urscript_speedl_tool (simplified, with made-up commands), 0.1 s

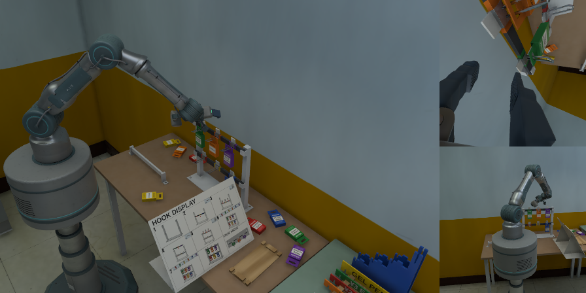R -69 821 1506, 15 56 81, -97 23 2, 62. Base. Camera 1240, 0 55 84, 100 -1 0

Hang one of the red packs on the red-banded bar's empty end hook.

speedl(in_tool([-0.165, 0.079, 0.210, -0.81, 0.31, -0.56]), a=5)
rq_move(81)
set_base([0.000, 0.000, 0.00])
